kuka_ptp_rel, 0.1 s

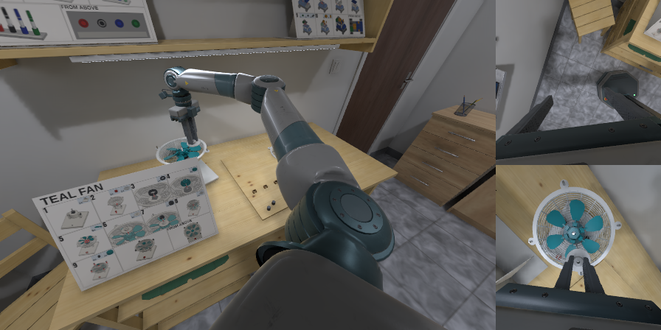R joints 101 52 -98 72 -84 94 9, 684 -471 200, -1 0 -100, 19 -98 0, 23. L joints 14 116 5 110 121 -98 21, 379 532 386, 0 0 -100, 0 -100 0, 128. Torso joints 670. Base. Head -56 40. Camera 103 -70 605, 43 -63 -64, -83 -56 0

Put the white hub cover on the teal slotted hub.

R: PTP_REL {A1 -0.42, A2 -1.97, A3 0.17, A4 -2.75, A5 -0.03, A6 -0.08, A7 -0.77}
R: GRIP(0.0)
